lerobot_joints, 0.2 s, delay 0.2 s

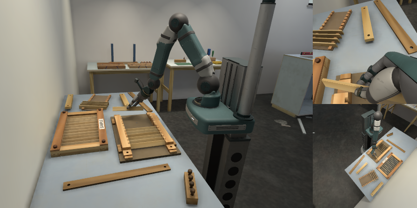R joints 35 27 138 -23 90, 461 -239 96, 74 22 -64, -16 -86 -48, 2, tips 16 37 124, 21 53 126, 4 55 125. Torso joints 681. Base. Camera 473 989 617, -14 -92 -37, -99 13 5
{"j1.pos": 34.9, "j2.pos": 27.3, "j3.pos": 138.2, "j4.pos": -22.5, "j5.pos": 89.6, "grip.pos": 2, "thumb_x.pos": 15.6, "thumb_y.pos": 37.0, "thumb_z.pos": 124.4, "index_x.pos": 20.8, "index_y.pos": 53.4, "index_z.pos": 125.7, "middle_x.pos": 4.0, "middle_y.pos": 55.0, "middle_z.pos": 124.7, "t1.pos": 681.4, "forward.pos": 0.0, "left.pos": 0.0, "turn_left.pos": 0.0}

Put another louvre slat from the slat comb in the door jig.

{"j1.pos": 34.9, "j2.pos": 27.0, "j3.pos": 138.5, "j4.pos": -22.6, "j5.pos": 89.7, "grip.pos": 0, "thumb_x.pos": 16.6, "thumb_y.pos": 44.5, "thumb_z.pos": 122.2, "index_x.pos": 20.3, "index_y.pos": 47.3, "index_z.pos": 123.1, "middle_x.pos": 4.3, "middle_y.pos": 52.7, "middle_z.pos": 123.6, "t1.pos": 681.4, "forward.pos": -25.4, "left.pos": -0.8, "turn_left.pos": 3.9}
